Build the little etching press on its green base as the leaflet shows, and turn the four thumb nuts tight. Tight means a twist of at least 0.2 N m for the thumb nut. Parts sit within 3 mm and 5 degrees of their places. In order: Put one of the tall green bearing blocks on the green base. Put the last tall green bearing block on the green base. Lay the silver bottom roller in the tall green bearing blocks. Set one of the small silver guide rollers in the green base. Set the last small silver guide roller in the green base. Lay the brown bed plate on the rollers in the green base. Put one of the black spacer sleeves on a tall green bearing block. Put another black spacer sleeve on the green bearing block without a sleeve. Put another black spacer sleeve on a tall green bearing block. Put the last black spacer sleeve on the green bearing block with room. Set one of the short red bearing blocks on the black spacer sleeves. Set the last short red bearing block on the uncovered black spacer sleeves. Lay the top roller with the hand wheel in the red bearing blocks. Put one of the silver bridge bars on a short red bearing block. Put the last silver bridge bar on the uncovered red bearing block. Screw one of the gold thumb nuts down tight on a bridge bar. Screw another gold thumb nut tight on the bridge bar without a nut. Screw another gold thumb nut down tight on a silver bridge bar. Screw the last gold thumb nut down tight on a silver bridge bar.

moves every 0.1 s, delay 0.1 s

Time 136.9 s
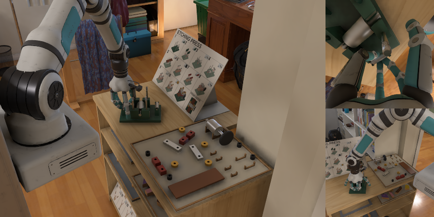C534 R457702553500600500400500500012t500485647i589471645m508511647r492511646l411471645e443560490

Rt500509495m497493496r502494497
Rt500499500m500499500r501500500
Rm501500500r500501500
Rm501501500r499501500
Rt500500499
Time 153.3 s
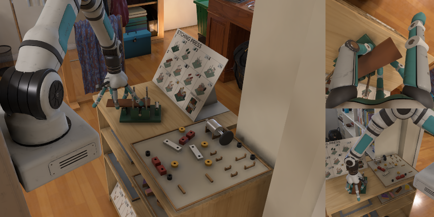C534 R451698554503600499499501600059t500462646i600468640m521530646r479530646l396466637e439558489

hold
hold
hold
R500499499t500509497i502499499m497494498r503494498l498499499
Rt500501500i501500500m500499500r500499500l499500500
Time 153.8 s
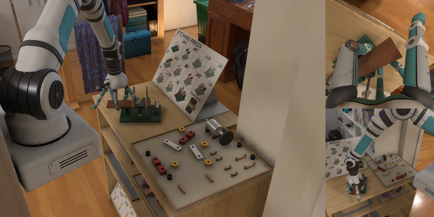C534 R451699554503600499499501600059t500462646i600468640m521530646r479530646l396466637e439558489

Rt500499500m500501500r500501500
Rm500501500r500501500
R500499499t500500499m501501500r499501500
Rt500499500
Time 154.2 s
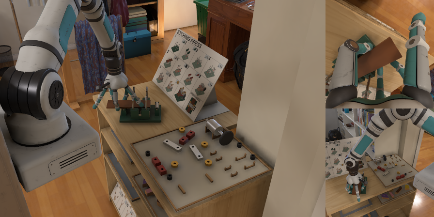C534 R451699554503600499499501600063t500459647i599468641m522532646r479532647l397467638e439559489

Rt500496500m504504500r497504500
Rt500492500i507498495m505506500r495506500
Rt500494500i505498496r495505500l492497493
Rt500497500i510497492m503503500
Ri506498495
